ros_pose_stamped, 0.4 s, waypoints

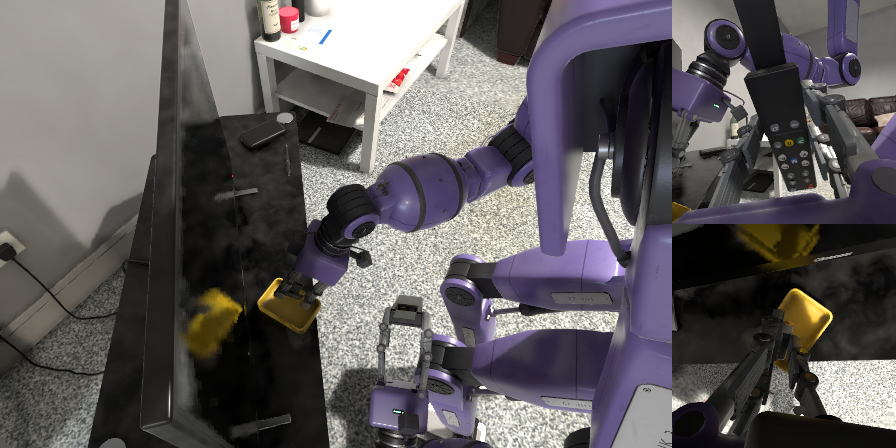R 431 119 90, 35 27 -90, 29 -94 -17, 12. L 210 122 161, 27 -86 44, -96 -23 14, 49. Camera 213 422 801, 24 -55 -80, -91 -41 1
right_pose: {position: {x: 0.4309, y: 0.1187, z: 0.0897}, orientation: {x: -0.966, y: -0.128, z: -0.195, w: 0.114}}
right_gripper: {position: 0.0125}
left_pose: {position: {x: 0.2105, y: 0.1216, z: 0.1613}, orientation: {x: 0.450, y: -0.278, z: 0.641, w: 0.556}}
left_gripper: {position: 0.0490}

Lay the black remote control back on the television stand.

right_pose: {position: {x: 0.4326, y: 0.1188, z: 0.0831}, orientation: {x: -0.968, y: -0.119, z: -0.194, w: 0.110}}
right_gripper: {position: 0.0081}
left_pose: {position: {x: 0.2105, y: 0.1215, z: 0.1615}, orientation: {x: 0.449, y: -0.278, z: 0.642, w: 0.556}}
left_gripper: {position: 0.0396}
